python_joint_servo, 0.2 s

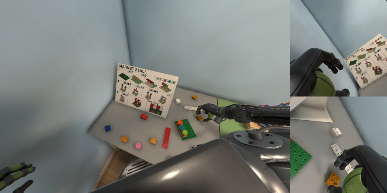R joints 41 109 -95 119 -11 -7 98, 256 -475 64, 0 2 -100, 100 3 0, 42, tips 15 18 124, 24 75 126, 6 75 125, -10 40 66, -21 39 59. L joints 54 133 -110 135 23 58 29, 198 302 271, 55 -54 -64, -45 46 -77, 42, tips 15 -18 124, 24 -76 126, 6 -75 125, -10 -40 66, -21 -39 59. Torso joints 413. Base. Head -19 51. Camera 90 -25 637, 60 -21 -77, -32 -95 0
right.servo_j([0.711, 1.910, -1.666, 2.070, -0.191, -0.127, 1.715])
right.gripper.move(0.042)
right.move_thumb(0.015, 0.018, 0.124)
right.move_index(0.024, 0.075, 0.126)
right.move_middle(0.006, 0.075, 0.125)
right.move_ring(-0.010, 0.040, 0.066)
right.move_little(-0.021, 0.039, 0.059)
left.servo_j([0.950, 2.319, -1.927, 2.350, 0.406, 1.009, 0.500])
left.gripper.move(0.042)
left.move_thumb(0.015, -0.018, 0.124)
left.move_index(0.024, -0.076, 0.126)
left.move_middle(0.006, -0.075, 0.125)
left.move_ring(-0.010, -0.040, 0.066)
left.move_little(-0.021, -0.039, 0.059)
torso.move(0.413)
base.move(0.000, 0.000, 0.000)
head.move(-0.330, 0.885)

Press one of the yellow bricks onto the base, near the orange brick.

right.servo_j([0.699, 1.877, -1.670, 2.049, -0.193, -0.222, 1.821])
right.move_index(0.024, 0.076, 0.125)
right.move_little(-0.021, 0.040, 0.059)
left.servo_j([0.949, 2.322, -1.924, 2.352, 0.406, 1.009, 0.502])
left.move_little(-0.021, -0.039, 0.058)
